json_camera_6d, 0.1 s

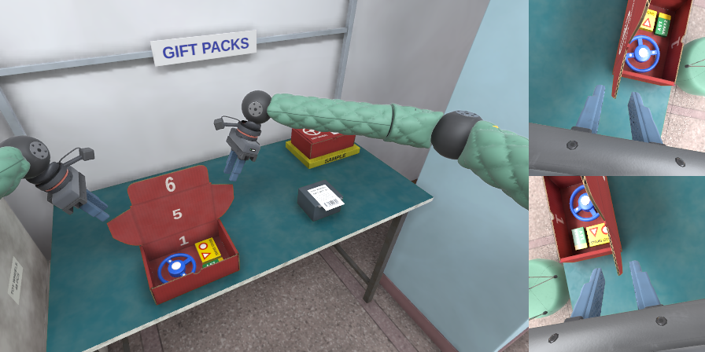R -98 -8 888, -39 85 36, -46 -52 72, 32. L -407 88 758, 39 60 70, 46 53 -71, 30. Base. Camera 773, 1 -79 -61
{"right": {"position": [-0.098, -0.008, 0.888], "rotation": [-0.800, -0.112, -0.590, -0.459, -0.519, 0.721], "gripper": 0.032}, "left": {"position": [-0.407, 0.088, 0.758], "rotation": [0.798, -0.598, 0.077, 0.464, 0.526, -0.713], "gripper": 0.030}, "base": [0.000, 0.000, 0.000]}

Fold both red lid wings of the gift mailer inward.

{"right": {"position": [-0.105, 0.008, 0.894], "rotation": [-0.799, -0.100, -0.592, -0.463, -0.526, 0.713], "gripper": 0.032}, "left": {"position": [-0.399, 0.100, 0.771], "rotation": [0.794, -0.602, 0.076, 0.467, 0.527, -0.710], "gripper": 0.030}, "base": [0.000, 0.000, 0.000]}
